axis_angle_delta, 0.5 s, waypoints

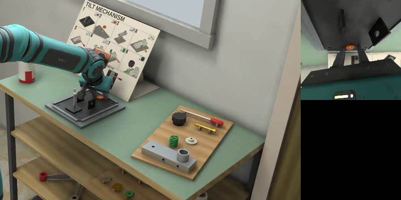R 650 42 31, 53 16 -83, -28 96 0, 36. Camera -688 -955 962, 75 44 -49, 55 -83 10

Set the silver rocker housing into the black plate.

position: -3.5 -10.2 2.9; rotation: -0.01 0.14 -0.99 6.6
